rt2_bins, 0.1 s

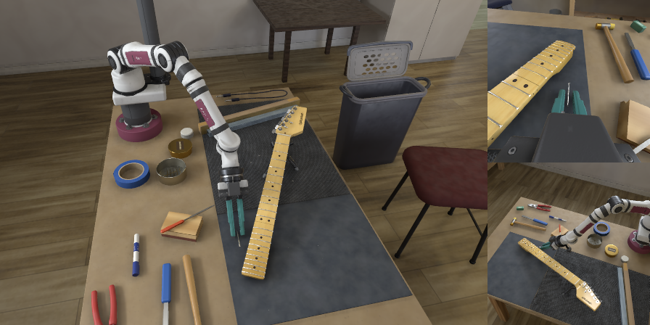R 574 276 871, 71 -3 -70, -5 -100 0, 14. Camera 1149 178 1637, -74 15 -66, 20 98 0

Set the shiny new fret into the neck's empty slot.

0 128 128 128 128 128 128 209
